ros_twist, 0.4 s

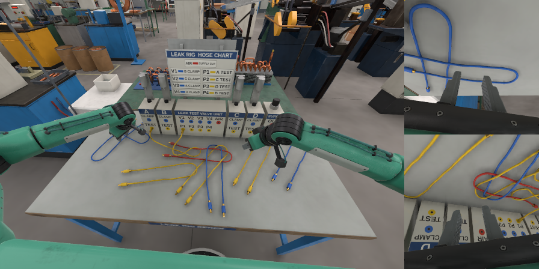R 549 -162 994, 44 24 -86, -48 88 -1, 34. L 631 445 920, 20 45 -87, -92 39 -1, 35. Base. Camera 136 6 1461, 70 5 -71, 7 -100 0

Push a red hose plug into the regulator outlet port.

right_twist: {linear: {x: 0.085, y: 0.243, z: -0.060}, angular: {x: 0.01, y: 0.01, z: 0.56}}
right_gripper: {position: 0.034}
left_twist: {linear: {x: -0.070, y: 0.079, z: -0.001}, angular: {x: 0.01, y: 0.00, z: 1.00}}
left_gripper: {position: 0.035}
cmd_vel: {linear: {x: 0.000, y: 0.000}, angular: {z: 0.000}}
